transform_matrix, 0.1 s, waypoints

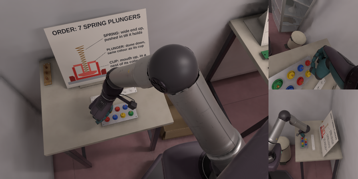R 325 383 41, 13 0 -99, -65 75 -9, 0, tips 17 37 107, 19 52 108, 7 43 71, -10 41 63, -22 40 57. Base. Camera -7 271 898, 47 -3 -88, -10 -100 -2
matrix: -0.748 -0.650 0.135 0.325 -0.656 0.755 -0.002 0.383 -0.100 -0.090 -0.991 0.041; gripper: 0.000; thumb: 0.017 0.037 0.107; index: 0.019 0.052 0.108; middle: 0.007 0.043 0.071; ring: -0.010 0.041 0.063; little: -0.022 0.040 0.057
base: 0.000 0.000 0.000

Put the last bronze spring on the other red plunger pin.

matrix: -0.747 -0.652 0.129 0.325 -0.656 0.754 0.010 0.382 -0.104 -0.077 -0.992 0.037; thumb: 0.017 0.039 0.106; index: 0.019 0.051 0.108; middle: 0.007 0.043 0.070; ring: -0.010 0.041 0.064; little: -0.021 0.039 0.057
base: 0.000 0.000 0.001
